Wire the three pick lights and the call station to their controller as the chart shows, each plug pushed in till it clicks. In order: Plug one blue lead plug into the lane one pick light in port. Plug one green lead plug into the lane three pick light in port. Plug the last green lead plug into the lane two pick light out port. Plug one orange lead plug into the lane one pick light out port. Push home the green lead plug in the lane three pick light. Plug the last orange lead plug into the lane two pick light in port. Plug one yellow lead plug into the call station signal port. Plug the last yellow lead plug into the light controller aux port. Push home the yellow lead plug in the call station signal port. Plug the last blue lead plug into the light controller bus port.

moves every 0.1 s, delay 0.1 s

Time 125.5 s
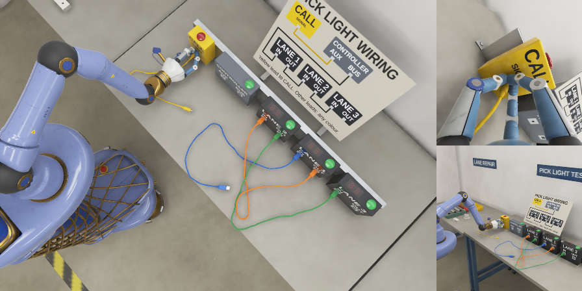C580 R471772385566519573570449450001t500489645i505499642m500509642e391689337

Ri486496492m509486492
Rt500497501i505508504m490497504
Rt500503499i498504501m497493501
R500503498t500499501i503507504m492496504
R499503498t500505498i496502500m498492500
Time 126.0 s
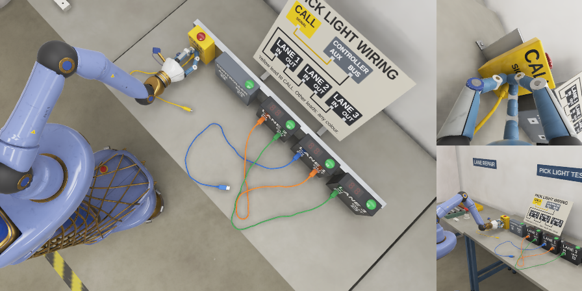C580 R471772385566519573570449450003t500488646i507500643m499509643e391689337

Rt500509495i491499495m504489495
Ri490498495m504489495
Rt500507497i493500497m502490497
Rt500506498m501490498
R500500500500500500500i495501498m501491498
Ri494501498
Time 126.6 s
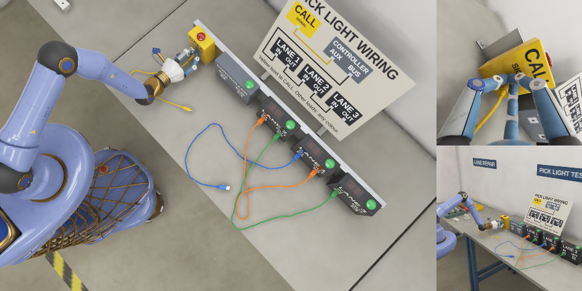C580 R471772385566518573570449450002t500489646i507500644m499509644e391689337

hold
hold
R500500500i494500498m502490497
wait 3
Rm503493497
R500501500t500504497i496501498m501493498
R501503499t500497499i504506500m493497500
Rt500490500i511510502m485502502
Rt500489501i513511503m482503503
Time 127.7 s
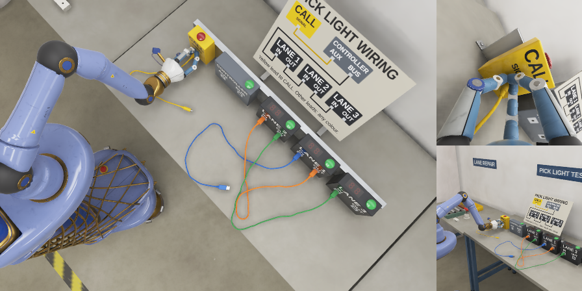C580 R471772385566518573570449450003t500488646i507500644m499509644e391689337

Rt500491501m482503503
R500500501t500496500i508506502m489501501
Rt500499500i508506502m497500500
hold
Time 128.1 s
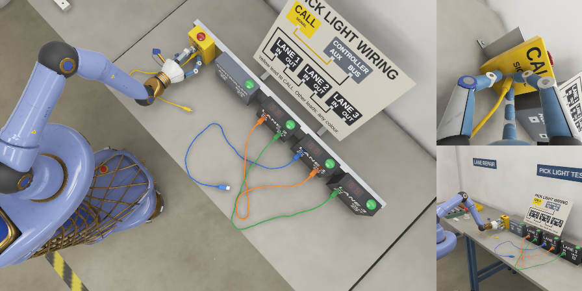C580 R471773384566519573570449450028t500477647i516509645m479512647e392689337

Ri508505503
Ri508505503
R499498499i508505504
R496495496
R492492493499501501500i507505503
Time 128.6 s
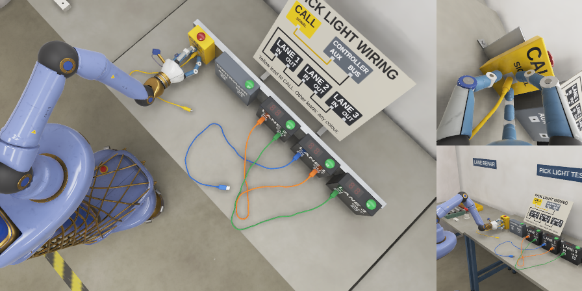C580 R471773384566519573570449450031t500477647i520511646m479512647e391689337

R489490489498504502500i501501500
R487490486498509502500i496498499
R487490485497513504500i496497498
R487490485496516505500t500505500i493495499m505497500
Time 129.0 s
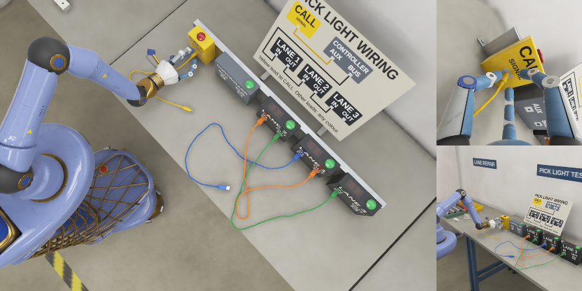C580 R466769379570522568568450446034t500477647i524514648m479512647e388682337

R487491484496517505500i494496499
R488493484496517506500t500501500i497498500m502499500
R489494483496517506500t500506498i492496497m507496497e474482499
R489495482497517506500t500501500i499499500m501500500
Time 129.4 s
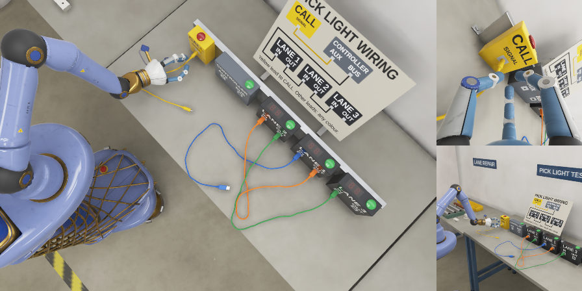C580 R462766372581531549558451434023t500481647i517510647m483510647e378672336

R489495482498517506500
R490496482498518507500i502501501m498501501
R491497482498518507500
R490498482498518507500
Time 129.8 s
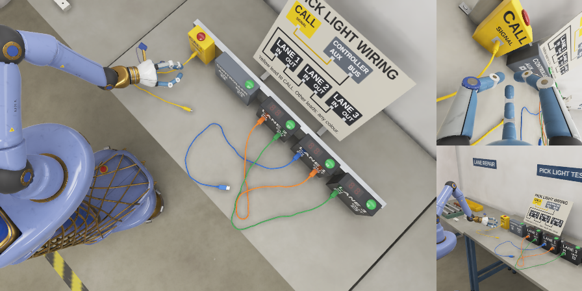C580 R457764363587541527545454424020t500482646i516509646m485509646e369666335

R491499481499517506500
R492500481500517507500
R493501481500517507500
R494502481500518507500
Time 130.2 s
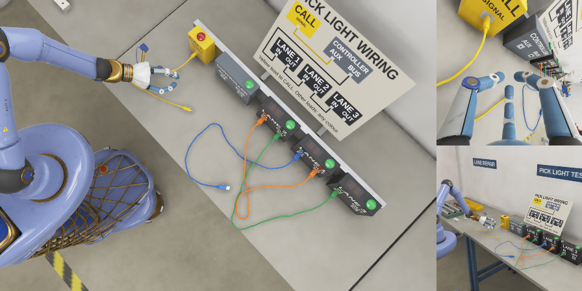C580 R453764355587549505530457415021t500482647i516509647m484509647e363662334

R494503480500518507500
R496505480501517507500
R498507481502517507500
R501509485502515506500
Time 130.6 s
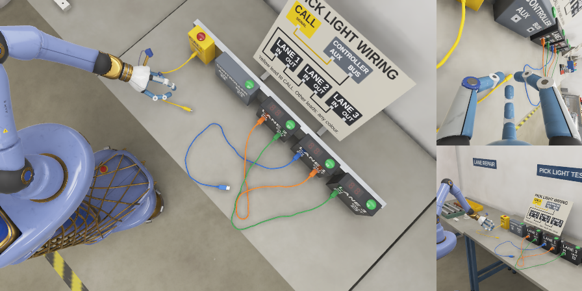C580 R451766346580558485512459409021t500482647i516509647m484509647e365660332

R502509489501512505500
R503508493501508503500
R504507495501504502500
R503505497
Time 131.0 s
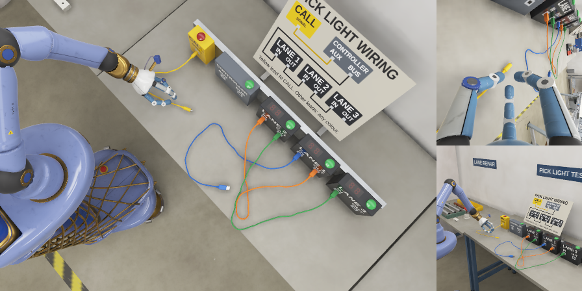C580 R451770340572564473499462408021t500482647i516509647m484509647e371661331

hold
R501501500
hold
hold
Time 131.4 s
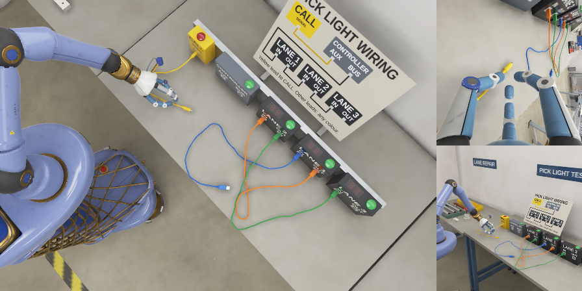C580 R452771340571565472498462407021t500482647i516509647m484509647e373662331

R500499499
hold
R503501498
R508503496
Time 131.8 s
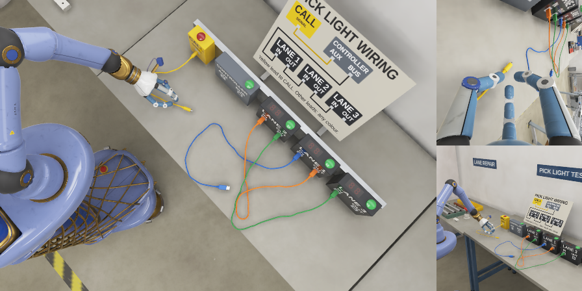C580 R452771340571565472498462407021t500482647i516509647m484509647e373662331

R515507493
R521513491500501500500
R520518491
R516519493
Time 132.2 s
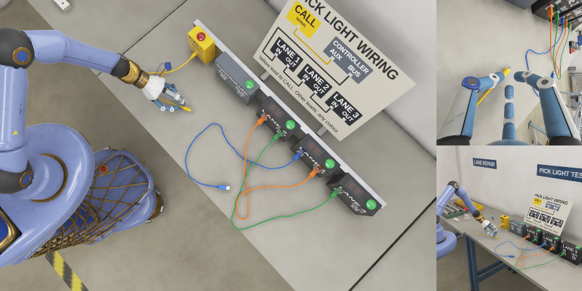C580 R459776336571564471497462408021t500482647i516509647m484509647e377665332

R509515496e503515508
R504509498
R501504500
R501502499
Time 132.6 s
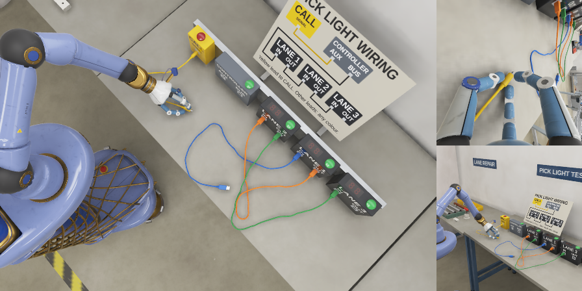C580 R463781335571564471497462408021t500482647i516509647m484509647e379672335

R500502499
hold
Rt500498501
Rt500499501
Rt500504501i496498500m504498500
hold
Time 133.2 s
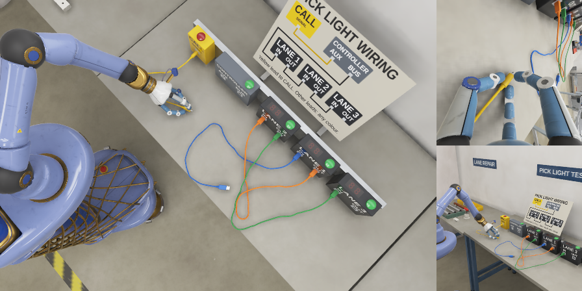C580 R463782335571564472497462407020t500483646i516509647m484509646e379672336

Rt500504500i496498500m504497500
Rt500501499i498499499m502498499
Rt500504498i495497497m506495496
Rt500502498i497498498m504496497
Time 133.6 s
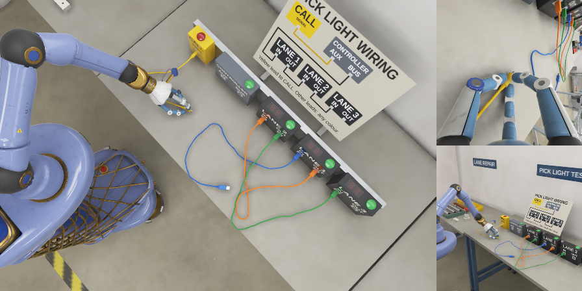C580 R463782335571564471497462407013t500487647i512507646m487508647e379672336

Rt500503499
hold
hold
hold
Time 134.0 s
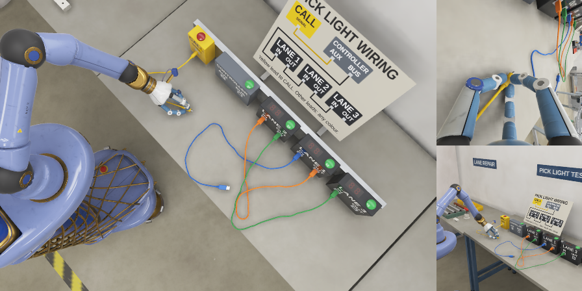C580 R463782335571564471497462408010t500487646i509505645m488508646e379672336

R499495501
R498488504500499500500
R497479510500496500500
R495473518500493500500
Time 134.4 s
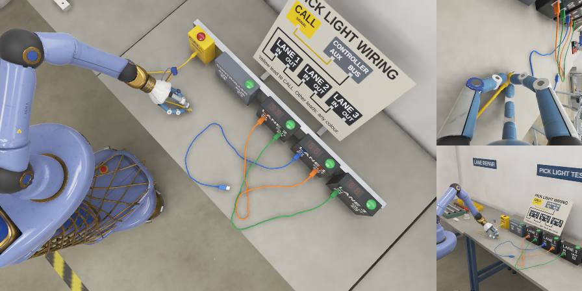C580 R462780336571565472498462408010t500487647i509505645m488508646e379670335

R495471527500490500500
R495472535500488500500
R495474540500487500500
R496476541500487500500
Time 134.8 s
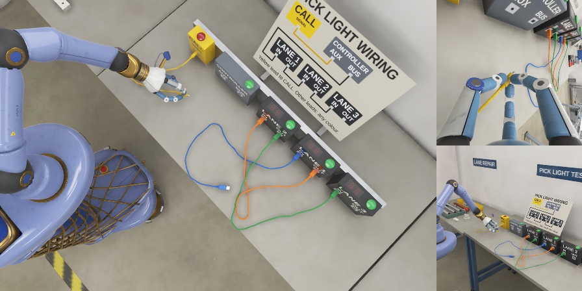C580 R460768347574565482511462408010t500487647i509505645m488508646e375662330

R496477542500487500500
R495477541500487500500
R494476542500486500500
R494476542500486499500
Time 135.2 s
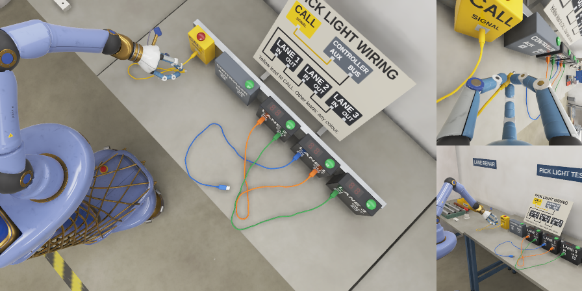C580 R458758365576565496528462412010t500487647i509505645m488508646e373657327

R495477541501486499500t500504498m502495498
R496479541501487500500
R498485535500491500500e501502502
R500491528500495500500
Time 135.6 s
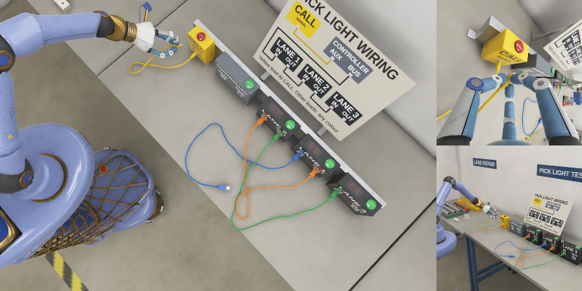C580 R455748383576564511545462419010t500487646i509505645m487508646e373655325

R500495519
R501497511
R500499506
R500500503
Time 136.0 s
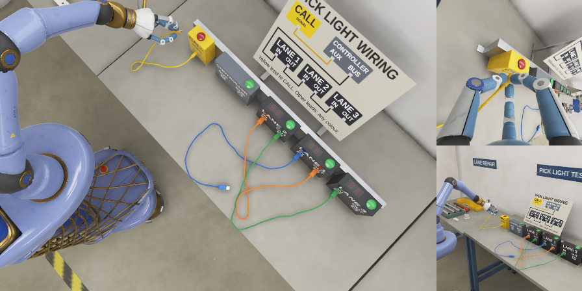C580 R455745392575564514548461421010t500487646i509505645m487508646e374657327

hold
hold
R507499501
R514500502501500498500
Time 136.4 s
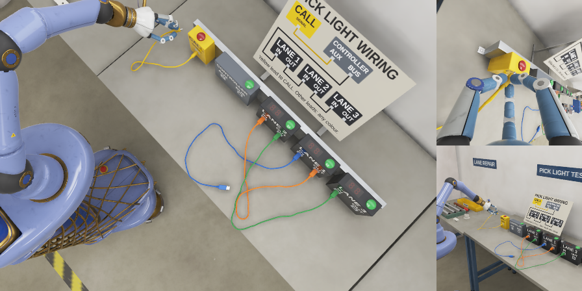C580 R455745393575564515548462421010t500487646i509505645m487508646e374658327

R522504503501500497500
R525507505501500497500
R519509503500501497500
R508509501
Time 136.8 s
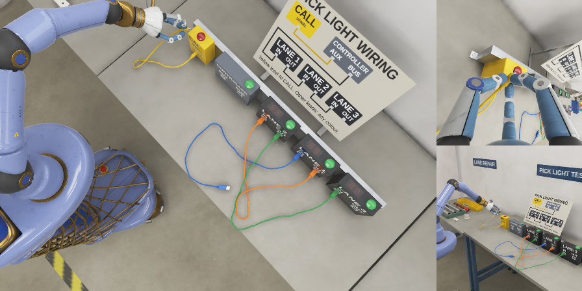C580 R464747395577562515547461421010t500487646i509505645m487508646e378662329

R501508500
R500508500501499499500
R500508500501500496500
R499507499501500492500
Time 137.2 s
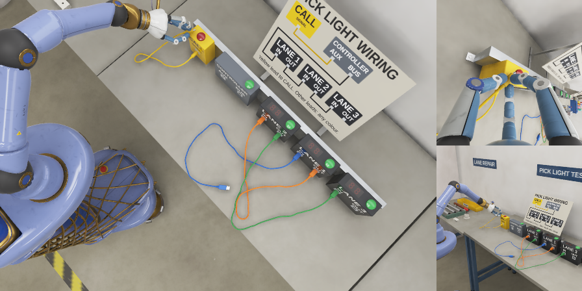C580 R466751395579560515546460420009t500487646i509505645m487508646e378665332

R498508499502500489500
R498508499502500487500e473519519
R498508499502500486500
R498506500503500485500i496499499m501494499
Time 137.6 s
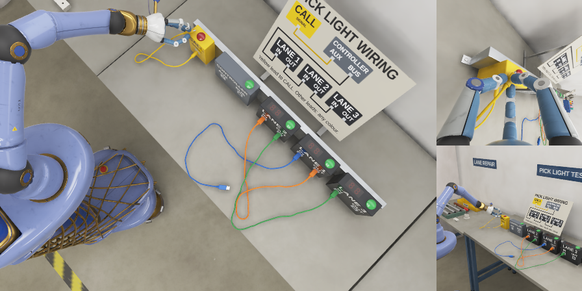C580 R466752395587547516539456419010t500488646i511506645m489509646e370671338

R498504500502500490500i494497497m503496499
hold
R500501500500500499500m504498498
Rm504499499
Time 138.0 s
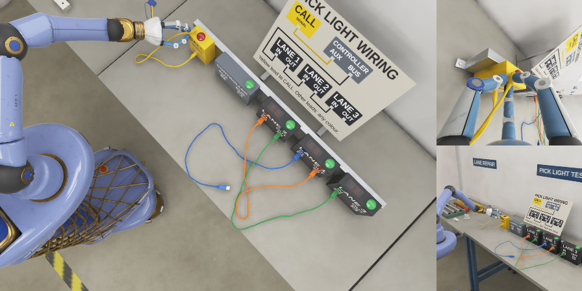C580 R465753395592535518533453418011t500489646i512507646m487506646e364677342

hold
Rm505500499
R498499500
R494495499t501501500m505501499
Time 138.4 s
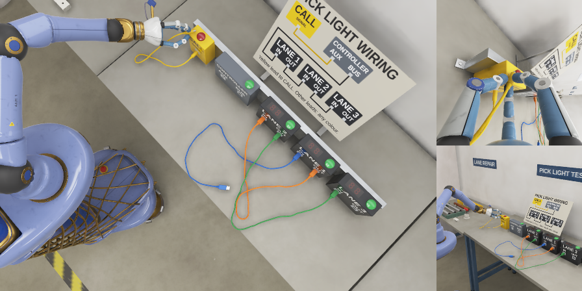C580 R465753395592534518533453418011t500489646i513507646m487506646e364677342

R490493492500499500500m504501499
R487496480500496501500m503500499
R492501468499492502500i496498498
R503508459499489503500m503498498
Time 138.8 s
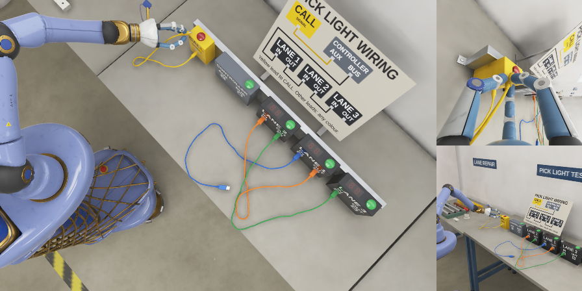C580 R461752391592535520536453419010t500488646i511506645m488508647e360673340

R514513454499486504500
R520514454499485504500
R523514455498484504500i495498498m504498498
R524513458498484504500t500503499i494498497
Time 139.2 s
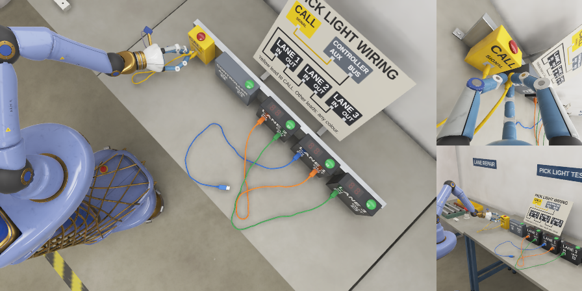C580 R465756373585539536552454428010t500488646i511506645m488508647e371664333

R526514459499484504500
R529515459499483504500
R528516464498484504500e548508471
R523515474498487503500
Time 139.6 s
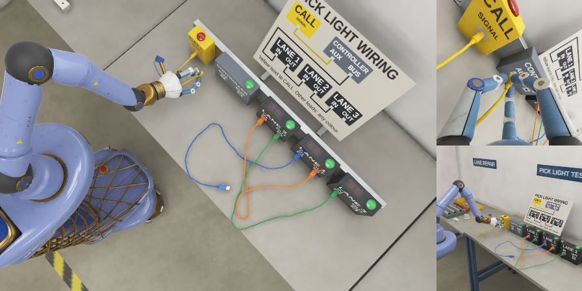C580 R476762356572544554569455444009t500488646i510506645m488508647e394662321

R517513484499491502500
R512509492
R507506497t500501499i497498499m503499499
R503503500
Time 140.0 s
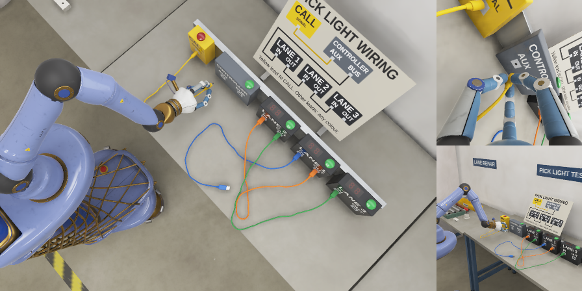C580 R483768349563547562577456454009t500488646i510506645m488508647e406667314

hold
hold
hold
R503503503502499497500
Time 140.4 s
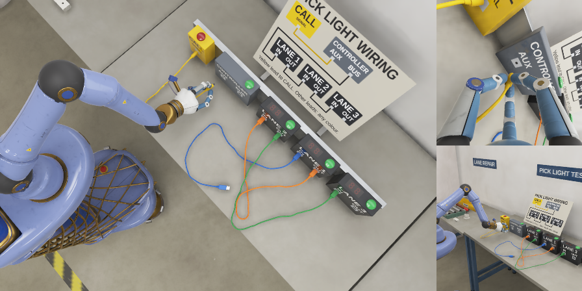C580 R484769349563547562577456454010t500487646i510505645m488508647e406668314

R507506505505497494500
R509509507507497492500
R510509507508497492500
R509506507506497493500t500502499i496499498m504498498
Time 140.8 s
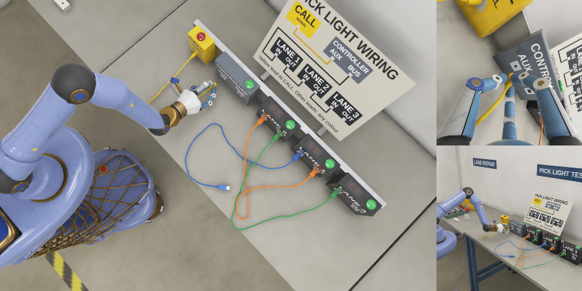C580 R487772351565536567575453453010t500487646i510505645m488508647e410674315

R508504506504498495500t500503499i495498497
R506502506t500502499i496499498
R506500506
R505500505m503499499
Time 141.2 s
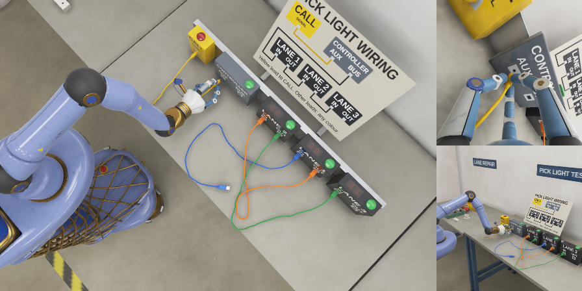C580 R491773354565529570573451453010t500488646i510505645m488508647e414682316

R504500504
R504500503502500498500
R503500502504500496500
R502501502505500495500
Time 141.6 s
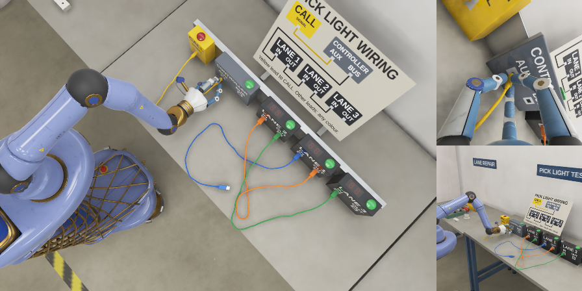C580 R492773356565527571572451452010t500488646i510506645m487508647e415683316

R502501502505500495500
Rm504498498e501509503
Rt500503499m505497498
Rt500502499m504497498
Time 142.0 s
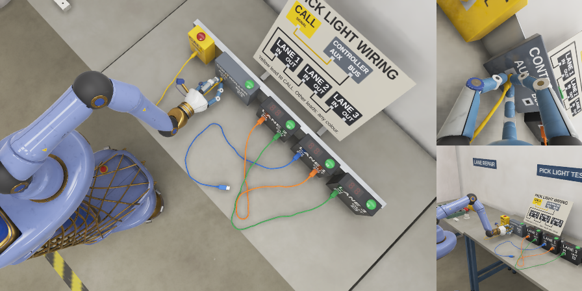C580 R493773356566520572570450449009t500487646i509505644m487508647e416688316

Rt500503499m505497498
Rt500505498i495498498m508496496
R501500501t500511495i488494493m516491491
R501501501t500518490i480489486m523486484
R502501502t500516491i483490488m521487486
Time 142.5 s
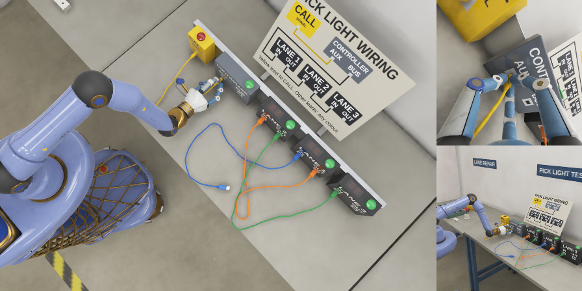C580 R493773356567519572570450449007t500488646i508504644m488508646e416688317

R503501503t500517490i482490487m522486484
R504502504t500516491i483491488m522486485
R505502505
R506502506
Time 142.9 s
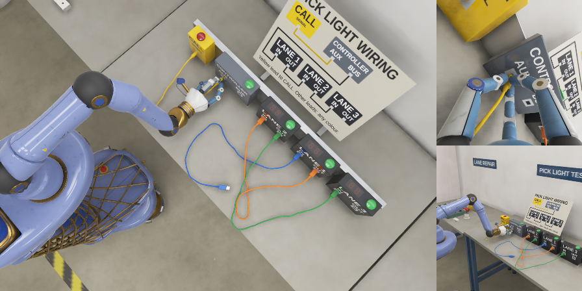C580 R493773357567519572570450449006t500489646i507504643m488508646e416689317

R507502507
R508502508t500518489i483490488m523486483
R508502508
R508502508t500519489i482490488m525486483
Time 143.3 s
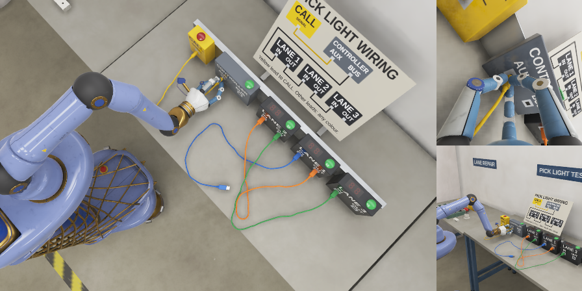C580 R494773357567519572570450449006t500488646i507503642m488507646e416689317

Rt500521487i480489486m527485480
Rt500522486i479488484m528484479
hold
hold
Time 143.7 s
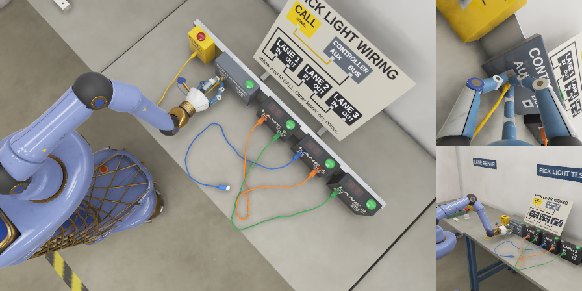C580 R494773357567519572570450449006t500489645i507503642m488507646e416689317

R503502504
R499502501
R499502500
hold
Ri478487483
